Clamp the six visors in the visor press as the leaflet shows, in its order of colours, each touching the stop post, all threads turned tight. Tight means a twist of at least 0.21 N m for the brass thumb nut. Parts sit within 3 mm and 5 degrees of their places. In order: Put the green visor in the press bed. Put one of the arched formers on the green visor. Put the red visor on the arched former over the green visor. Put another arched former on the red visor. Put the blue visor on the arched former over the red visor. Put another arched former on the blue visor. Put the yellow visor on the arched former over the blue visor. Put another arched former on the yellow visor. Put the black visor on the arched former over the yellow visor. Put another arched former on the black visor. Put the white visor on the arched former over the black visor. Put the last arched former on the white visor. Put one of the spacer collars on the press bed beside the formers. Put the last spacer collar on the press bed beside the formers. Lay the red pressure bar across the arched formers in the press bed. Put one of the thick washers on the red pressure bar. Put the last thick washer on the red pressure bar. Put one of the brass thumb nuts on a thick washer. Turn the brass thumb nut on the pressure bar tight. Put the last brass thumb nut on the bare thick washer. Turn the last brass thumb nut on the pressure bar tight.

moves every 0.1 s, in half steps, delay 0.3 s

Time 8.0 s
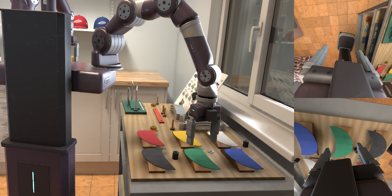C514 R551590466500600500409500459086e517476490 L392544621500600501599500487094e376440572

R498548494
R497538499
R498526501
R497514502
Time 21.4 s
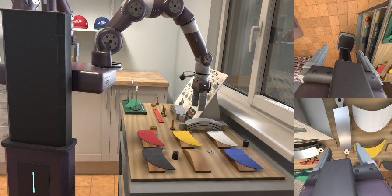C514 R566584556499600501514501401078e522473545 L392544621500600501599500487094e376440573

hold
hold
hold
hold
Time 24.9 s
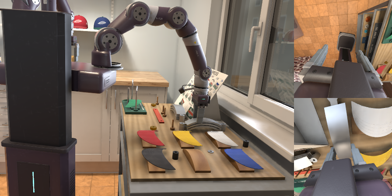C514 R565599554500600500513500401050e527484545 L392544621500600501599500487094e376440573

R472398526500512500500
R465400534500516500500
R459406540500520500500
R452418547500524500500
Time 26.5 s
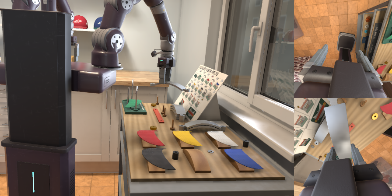C514 R524563597500600500443500418050e492454563 L392544621500600501599500487094e376440573

R421496576502538499500
R422496577503538501500
R424494576503538501500
R424494576503536501500
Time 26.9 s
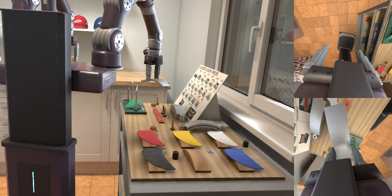C514 R509563614500600499423500436050e484456571 L392544621500600501599500487094e376440573

R422496577502536499500
R425496575500536500500
R436498563501530502500
R452498547503524501500
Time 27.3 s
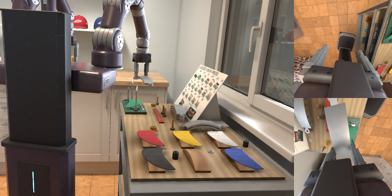C514 R493562631500600500408500460050e476459580 L392544621500600501599500487094e376440572

R474498525
hold
R499496498
hold
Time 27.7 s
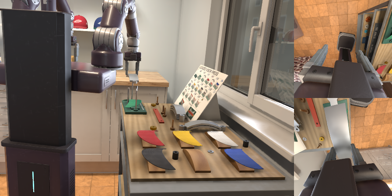C514 R480562644500600500402500482050e470465588 L392544621500600501599500487094e376440572

hold
hold
hold
hold
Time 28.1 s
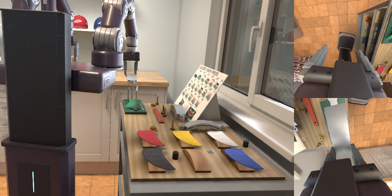C514 R478562645500600500401500483050e469465588 L392544621500600501599500487094e376440572

R501498497
hold
hold
hold
hold
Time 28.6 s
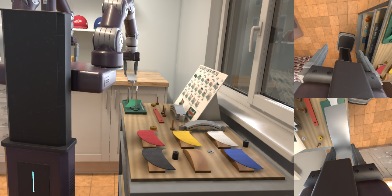C514 R479563645500600500401500483050e469466588 L392544621500600501599500487094e376440572

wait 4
R518500490498502501500
R535504484
R533510485498500501500
R520514491
R507516495
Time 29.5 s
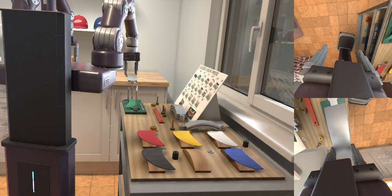C514 R480563645500600500401500484050e470466588 L392544621500600501599500487094e376440572

R501514497
R498510497
R499506498
hold
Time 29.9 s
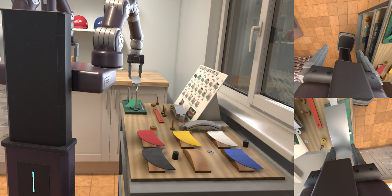C514 R485566643499600499401499483050e473467589 L392544621500600501599500487094e376440572

hold
R499524498
R499554498
R499572498
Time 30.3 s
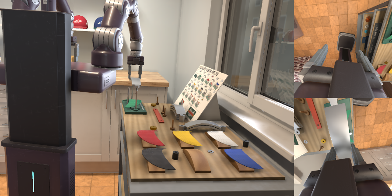C514 R485568643499600499401499483050e473468589 L392544622500600501599500487094e376440573

R499574498
R499576498
R499572498
R499558498
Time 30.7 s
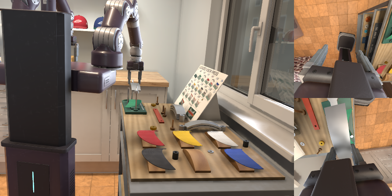C514 R485578643500600499401499484050e474474592 L392544621500600501599500487094e376440572

R499542498
R499528498
R499518498
R499508498
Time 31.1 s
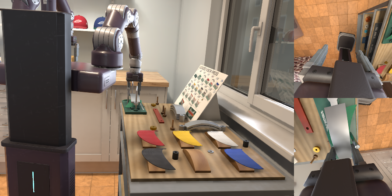C514 R485594643500600499401499484050e475485597 L392544621500600501599500487094e376440572

hold
hold
R499498498500500500510
R499498498500500500508
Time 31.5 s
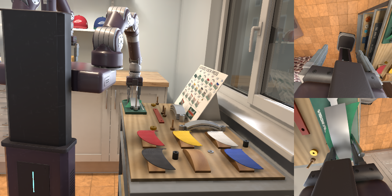C514 R485599643500600499401499484050e475489598 L392544621500600501599500487094e376440572

hold
hold
hold
hold
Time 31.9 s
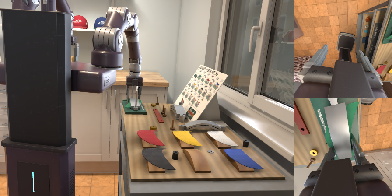C514 R485599643500600499401499483058e475489598 L392544621500600501599500487094e376440572

hold
R501462497500500500528
R501424497
R501398497
R499396488500500500500
R506426455500498500500
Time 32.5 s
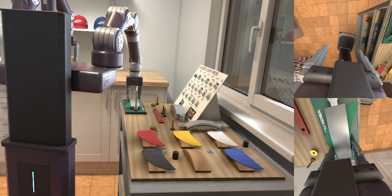C514 R485596643500600499401499484063e475487597 L392544621500600501599500487094e376440572

R513464416500496500500
R517492394498494501500
R520504387498494501500
R519510386497494499500
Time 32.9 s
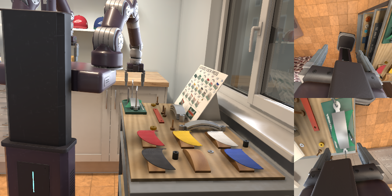C514 R485577639500600500401500483086e474471590 L392544621500600501599500487094e376440572

R519512386497494499500
R517512387499494498500
R519512386499494498500
R519510386497494499500
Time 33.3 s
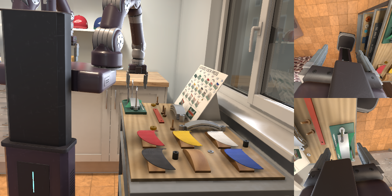C514 R489578617499600500402500479086e477462579 L392544621500600501599500487094e376440573

R519510386498494501500
R517512387500494500500
R516512385499494498500
R517512387
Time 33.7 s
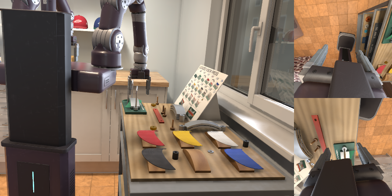C514 R494580593500600500403500474086e481458569 L392544621500600501599500487094e376440573

R517512387497496499500e537506441
R517512387498494501500e527508426 Le499502496
R516510389498492501500
R518508391500494500500
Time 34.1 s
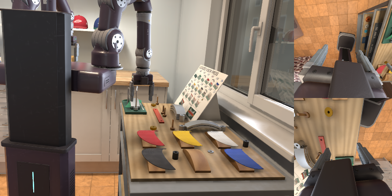C514 R498583570500600501404500471086e488457559 L392544621500600501599500487094e376440573

R519508390499494498500
R521506389497494499500
R521506389497494499500
R522508390496494498500
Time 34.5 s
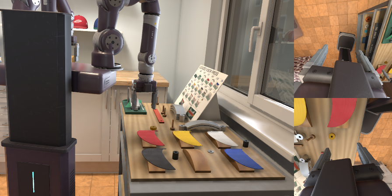C514 R501587546500600501406500466086e496460543 L392544621500600501599500487094e376440572

R523508392496494498500
R519506407
R514504428497498499500
R508500458
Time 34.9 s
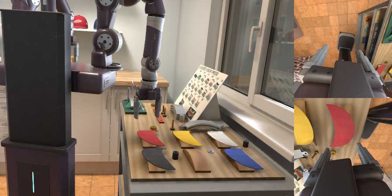C514 R505590522500600502407500462086e499463522 L392544621500600501599500487094e376440572

hold
R501496497
hold
hold
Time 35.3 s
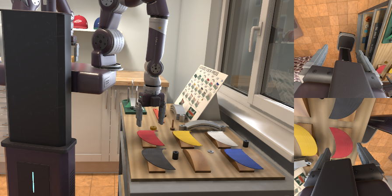C514 R508591507500600502408501460086e501464509 L392544621500600501599500487094e376440572

hold
hold
R499526496500498500500
R497552492
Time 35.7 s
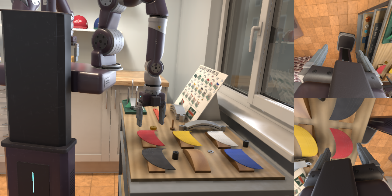C514 R508591507500600500408500460086e500464510 L392544621500600501599500487094e376440572

R498554494
R498544497
R497534499
R497526499
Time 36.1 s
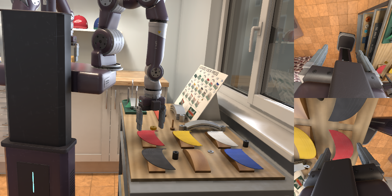C514 R508595506500600501409500459086e500470509 L392544621500600501599500487094e376440572

R500512500
R500502500
hold
hold
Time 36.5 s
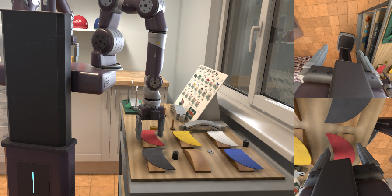C514 R508605506500600501409500459086e500478509 L392544621500600501599500487094e376440572

R497498499497500499460
R497500499498500501460
R498498501500500500460
hold
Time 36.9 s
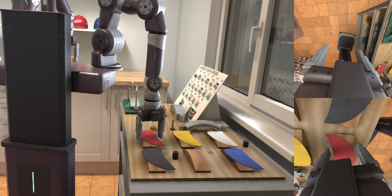C514 R508605506500600500409500459086e500479509 L392544621500600501599500487094e376440572

R499498498500500500460
R499500498500500500490
R497500499500500500490
R497500499500500500490
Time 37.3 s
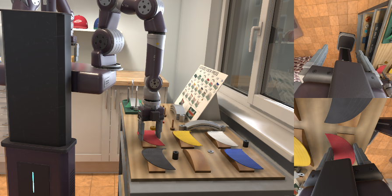C514 R508605506500600500409500459065e499479510 L392544621500600501599500487094e376440572

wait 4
R500500500
hold
hold
R499500498
hold
hold
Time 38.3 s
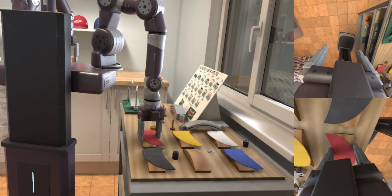C514 R508605506500600500409500459065e500479509 L392544621500600501599500487094e376440572

R499478498e479480512
R498456504497494499500e467464523
R492446537500476500500 Le500500500
R487448569500456500500e501448548 Le499504498
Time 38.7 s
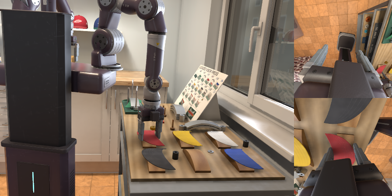C514 R508605506500600500409500459065e500479509 L392544621500600501599500487094e376440572

R483458592503440501500
R481468603503434501500
R479474604501432502500
R476470599501430502500
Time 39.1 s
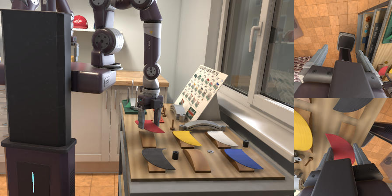C514 R507594515501600499420500440065e493470518 L392544621500600501599500487094e376440572

R473468599503432501500
R474468600503432501500
R478468600501432502500e533462594 Le500502500
R480468598501432502500e538460605 Le500504500
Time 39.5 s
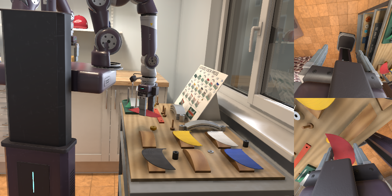C514 R503586538500600499459499409065e488462533 L392544621500600501599500487094e376440572

R478470600501432502500
R478472600503432501500
R476470599503432501500
R477468601501432502500
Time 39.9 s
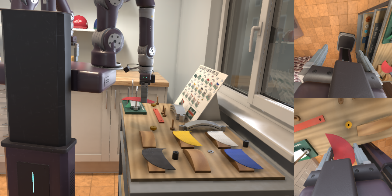C514 R500578560500600499507499400065e488453549 L392544621500600501599500487094e376440572

R479466604501432502500e471488539 Le500502500
R479468604502432503500
R481474607502430503500
R482480609501430502500
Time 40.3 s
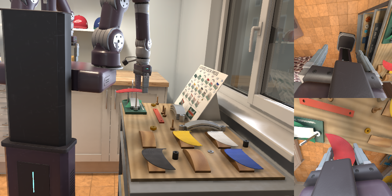C514 R496571582501600499554499416065e483448562 L392544621500600501599500487094e376440572

R482488609501430502500
R482494609503428501500
R482496609503428501500
R482498609502428499500
